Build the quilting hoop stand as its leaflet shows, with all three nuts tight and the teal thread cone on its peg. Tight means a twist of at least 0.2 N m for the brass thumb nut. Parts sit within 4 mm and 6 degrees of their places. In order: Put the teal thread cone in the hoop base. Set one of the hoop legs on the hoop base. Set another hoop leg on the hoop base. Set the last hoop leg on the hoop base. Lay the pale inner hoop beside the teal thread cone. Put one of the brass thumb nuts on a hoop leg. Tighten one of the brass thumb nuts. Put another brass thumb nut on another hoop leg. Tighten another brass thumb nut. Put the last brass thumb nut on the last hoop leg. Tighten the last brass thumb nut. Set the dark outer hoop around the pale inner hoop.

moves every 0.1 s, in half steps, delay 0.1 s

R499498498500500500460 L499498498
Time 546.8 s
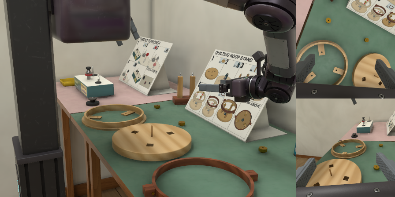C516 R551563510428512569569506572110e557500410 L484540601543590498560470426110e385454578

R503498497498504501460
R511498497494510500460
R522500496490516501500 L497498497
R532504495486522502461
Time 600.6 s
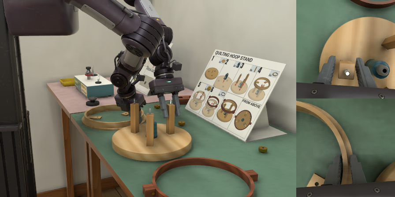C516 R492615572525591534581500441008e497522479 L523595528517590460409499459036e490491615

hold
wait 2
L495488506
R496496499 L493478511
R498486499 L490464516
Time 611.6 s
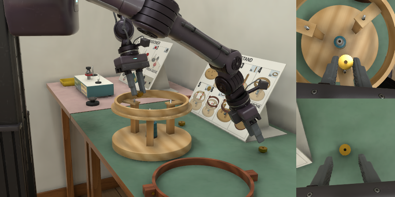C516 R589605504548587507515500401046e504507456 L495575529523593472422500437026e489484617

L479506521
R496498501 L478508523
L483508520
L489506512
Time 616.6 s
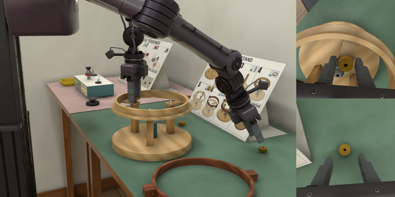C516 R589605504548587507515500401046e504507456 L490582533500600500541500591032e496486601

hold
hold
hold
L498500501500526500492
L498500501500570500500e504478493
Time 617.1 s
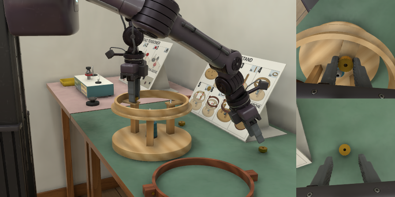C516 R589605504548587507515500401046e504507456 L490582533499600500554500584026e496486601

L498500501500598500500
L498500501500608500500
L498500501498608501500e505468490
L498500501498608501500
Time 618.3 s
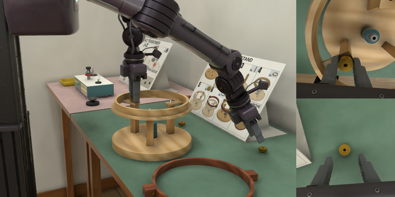C516 R589605504548587507515500401046e504507456 L490582533500600500518500402026e497465590

L498498501500610500500
L498498501500608500500e494466473
L496498501500608500500
L497498503500608500500
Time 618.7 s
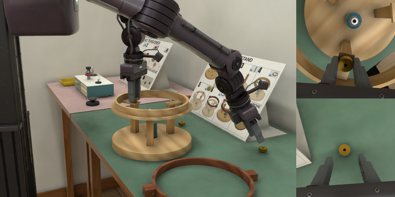C516 R589605504548587507515500401046e504507456 L490582533500600500431500427026e495457583

L499498502500608500500
L499498502501610502500e495482489
L499498502500608500500e498498494
L496498501500608500500e499496498
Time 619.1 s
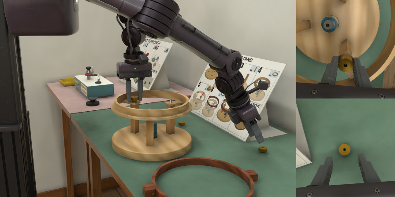C516 R589605504548587507515500401046e504507456 L491582533500600500400500492026e494454580

L496498501500610500500e501500502
L496498501500608500500e500498500
L499498502501608502500e501500502
L499498502501608502500e502506508
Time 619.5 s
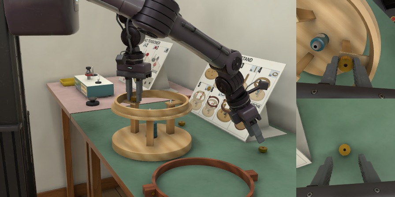C516 R589605504548587507515500401046e504507456 L491582533500600500427500569026e494453579

L499498502500584500500e502506508
L496498501500540500500
L496498501500510500500
hold
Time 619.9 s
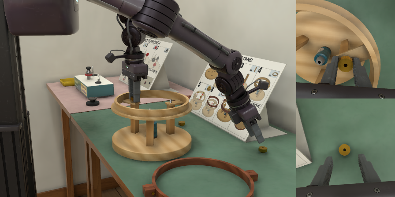C516 R589605504548587507515500401046e504507456 L490582533500600500458500591026e494454580

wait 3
L497498503
hold
hold
L497498503500500500510
L497498503500500500508
hold
hold
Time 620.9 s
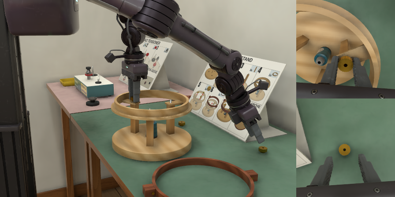C516 R589605504548587507515500401046e504507456 L490582533500600500458500591033e494454580

hold
hold
L498498501500492500500
L498498501500454500500
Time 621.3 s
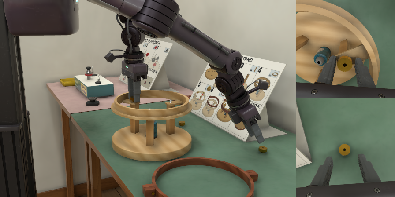C516 R589605504548587507515500401046e504507456 L490582533500600500452500587034e494454580

L498500501500414500500
L499500502500394500500
L499498502500390500500
L498498501500392500500
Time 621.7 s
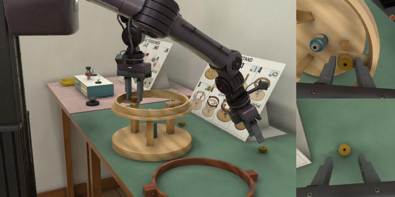C516 R589606504548587507515500401046e504507456 L491582533499600500407500536034e496461587

L496500501502392499500
L498500501501392498500e504530520
L498498501499392498500
L496498501500392500500
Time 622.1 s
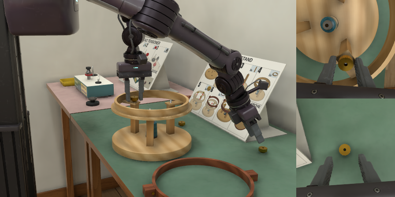C516 R589605504548587507515500401046e504507456 L490582533500600500410500456034e497468592

L496500501500392500500
L499500502500392500500
L499500502500390500500e498528515
L496500501502392499500
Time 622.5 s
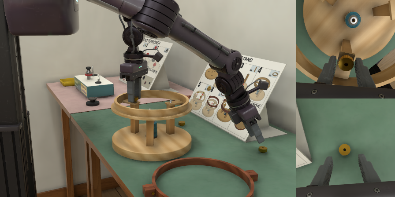C516 R589606504548587507515500401046e504507456 L490582533500600500483500401034e497475597

L498498499502392499500
L498498501500392500500
L499500502500392500500
L497500503500392500500e495526512
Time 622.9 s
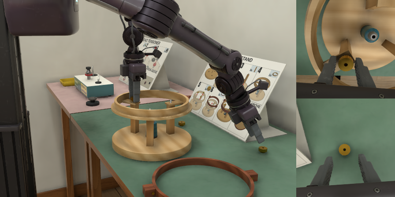C516 R589605504548587507515500401046e504507456 L490582534499600500562500421034e496483600

L496498501502392499500e498516507
L498498499502390499500e501500498
L498500499500392500500
L498498501500392500500e499498498
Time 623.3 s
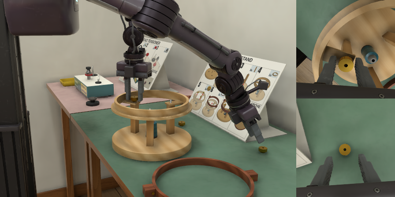C516 R589606504548587507515500401046e504507456 L490582533500600500598500482034e496485601

L496500501500390500500e501494496
L498498501499390498500e500496500
L496498501500392500500e499500498
L496498501500392500500
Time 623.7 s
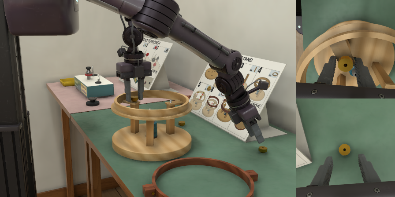C516 R589605504548587507515500401046e504507456 L490582533500600500579500561034e496484600

L498500501500398500500
L499500502500438500500
L499500502500480500500
hold
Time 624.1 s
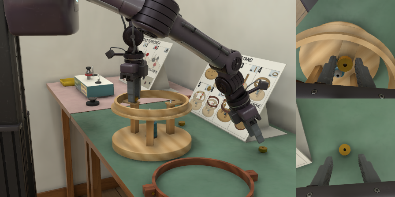C516 R589605504548587507515500401046e504507456 L490582534500600500541500591034e495488602

L496498501500500500485
L496498501
hold
hold
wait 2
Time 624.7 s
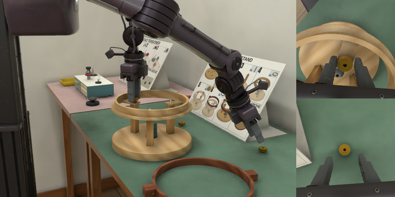C516 R589605504548587507515500401046e504507456 L490582533500600500541500591026e495488602

L498500501500508500500e501494498
L498500501500546500492e504480493
L498500501500588500500
L498500501500606500500
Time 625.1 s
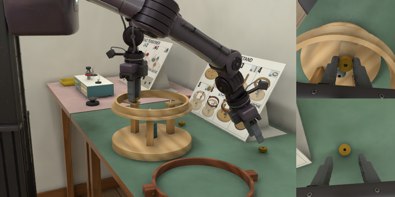C516 R589605504548587507515500401046e504507456 L490582533500600500562500578026e496484600

L498500501500608500500
L496498501500608500500e505468488
L496498501498608501500
L498498501498608501500
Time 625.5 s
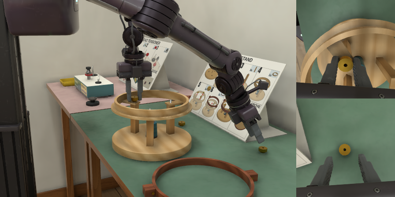C516 R589606504548587507515500401046e504507456 L490582533500600500600500496026e497478598

L498498501500608500500e502468487
L496498501500608500500
L496498501500610500500e501468481
L496498501500610500500
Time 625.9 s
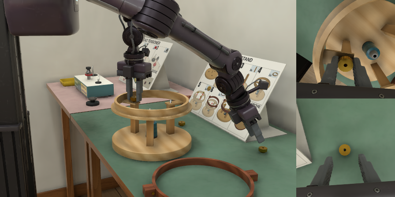C516 R589605504548587507515500401046e504507456 L490582533500600500565500424026e497471594

L499498502500608500500e499466482
L497498503500608500500
L497498503500610500500e497468476
L496498501500608500500
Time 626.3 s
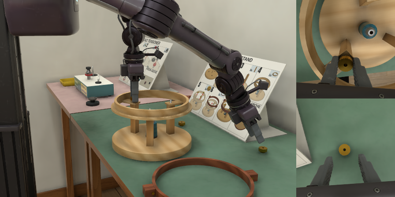C516 R589605504548587507515500401046e504507456 L490582533500600500497500400026e497464589

L498498501500608500500e494466475
L499498502500608500500
L499498502500608500500
L498498501500610500500e491466469
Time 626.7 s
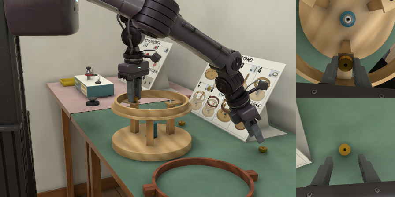C516 R589605504548587507515500401046e504507456 L490582533500600500418500443026e495457583

L496498501500610500500
L496498501500608500500e495486489
L497498503501608502500e503506510
L499498502499608502500e502506508
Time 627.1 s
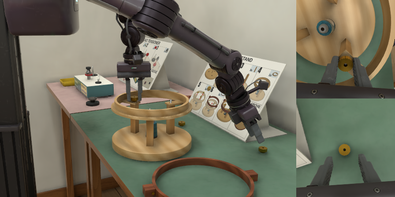C516 R589606504548587508515500401046e504507456 L490582533501600500401501513026e494454580

L499498502499608502500e501502502
L496498501500610500500e501502502
L496498501500602500500e499500498
L496498501500562500500
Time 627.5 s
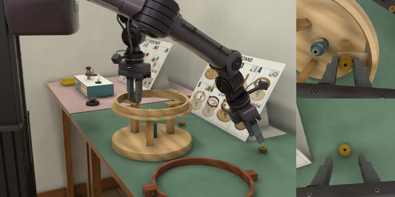C516 R589606504548587507515500401046e504507456 L491582533500600500450500587026e494453580

L496498501500522500500
hold
hold
L499498502501498502510
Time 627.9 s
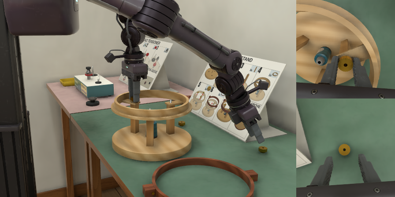C516 R589605504548587507515500401046e504507456 L490582533500600500459500591026e494453579

L499498502501498502508
L497498503500500500500
hold
hold
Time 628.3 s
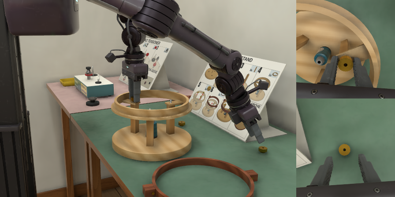C516 R589605504548587507515500401046e504507456 L490582533500600500458500591036e494453579

hold
L498498501500492500500
L498498501500454500500
L498500501500412500500
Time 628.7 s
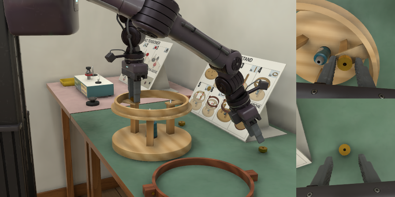C516 R589605504548587507515500401046e504507456 L490581533500600500445500583034e494454581

L497500503500394500500
L497500503500392500500
L498500501502392499500
L498498501502392499500
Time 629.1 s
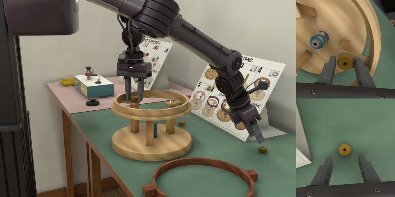C516 R589605504548587507515500401046e504507456 L490582533499600500401499516034e496462588

L498498501499392498500
L498500501499392498500
L496500501500392500500e501530518
L496498501500392500500
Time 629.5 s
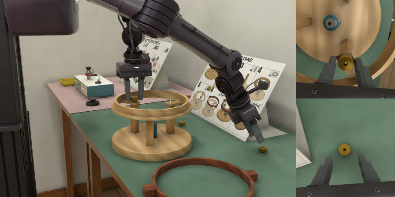C516 R589605504548587507515500401046e504507456 L490582533500600500416500446034e497469593

L496498501500392500500
L498500501500392500500
L498500501502392499500
Re501500510 L498500501502392499500e499526511
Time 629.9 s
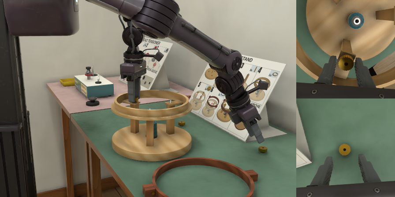C516 R589605504548587507515500401046e504507456 L490582533499600500483500401034e497477597

L498500501500392500500
L498498501500390500500
L498498501502390499500
L497500503502392499500e497524509
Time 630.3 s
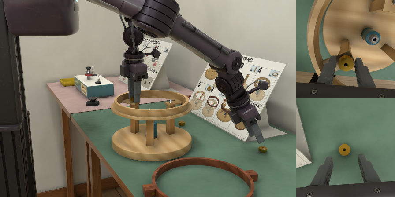C516 R589605504548587507515500401046e504507456 L491582533499600500562500422034e496483600

L496500501499392498500e499504502
L498498499499392498500e500500500
L498498501500392500500e499506502
L496500501500392500500e501496502
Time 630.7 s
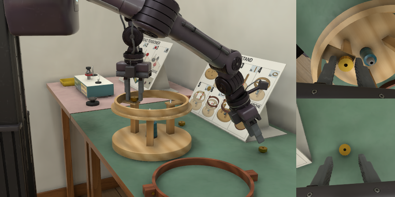C516 R589606504548587507515500401046e504507456 L490582533500600500600500503034e496485601

L496500501500390500500
L498498501500390500500e501496502
L498498501500392500500e501496502
L498498501500400500500
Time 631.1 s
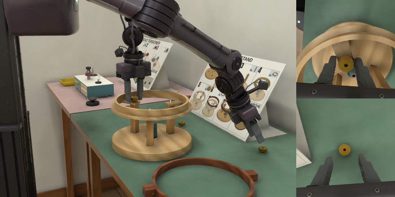C516 R589605504548587507515500401046e504507456 L491582533500600500572500569034e496484600

L496500501500438500500
L499500502500478500500
hold
L498498501500500500485
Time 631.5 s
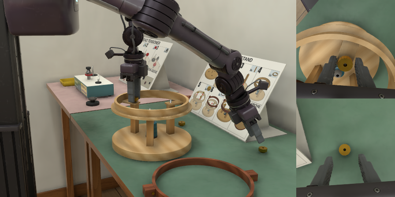C516 R589605504548587507515500401046e504507456 L490582534500600500541500591034e495487601

hold
hold
hold
hold
hold
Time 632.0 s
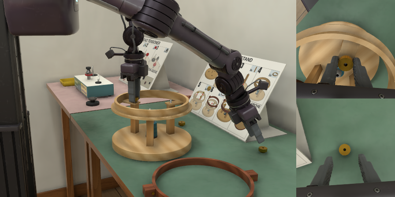C516 R589605504548587507515500401046e504507456 L490582533500600500541500591026e495487601

L496500501500508500500
L496500501500548500492
L496500501500588500500e505476494
L498500501500604500500
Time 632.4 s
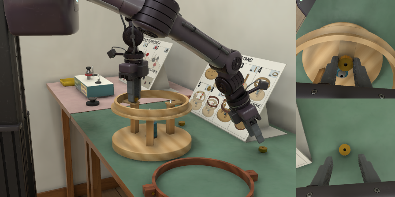C516 R589606504548587507515500401046e504507456 L490582533500600500570500572026e496484600

L498500501500608500500e505466488
L496498501500610500500
L497498503500608500500
L498498501500608500500e502470487
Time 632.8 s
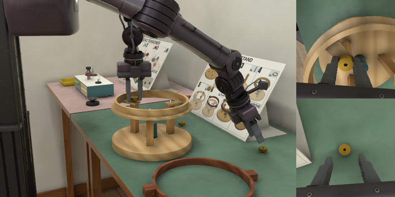C516 R589606504548587507515500401046e504507456 L490582533500600500599500486026e497477598

L498498501500610500500
L496498501500608500500
L496498501500608500500e500466479
L497498503500610500500
